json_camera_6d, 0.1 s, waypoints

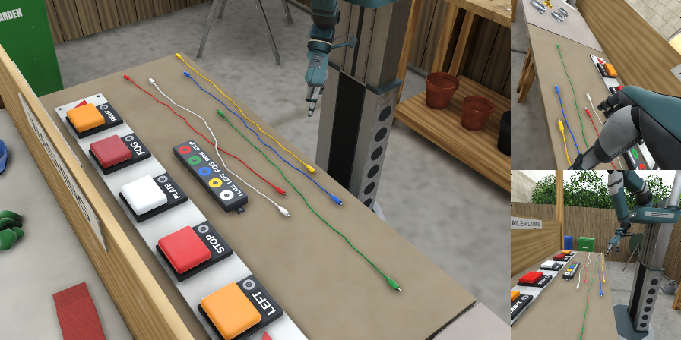R 170 -195 1420, 1 74 67, -34 63 -70, 71, tips 15 -12 123, 16 105 124, 6 44 75. Base. Camera 1005, 0 -74 -67
{"arm": {"position": [0.170, -0.195, 1.420], "rotation": [0.941, 0.221, -0.255, -0.337, 0.630, -0.700], "gripper": 0.071, "thumb": [0.015, -0.012, 0.123], "index": [0.016, 0.105, 0.124], "middle": [0.006, 0.044, 0.075]}, "base": [0.000, 0.000, 0.000]}

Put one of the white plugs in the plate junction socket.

{"arm": {"position": [0.140, -0.181, 1.406], "rotation": [0.942, 0.219, -0.254, -0.335, 0.630, -0.701], "gripper": 0.054, "thumb": [0.015, 0.001, 0.124], "index": [0.015, 0.092, 0.125], "middle": [0.006, 0.043, 0.075]}, "base": [0.000, 0.000, 0.001]}
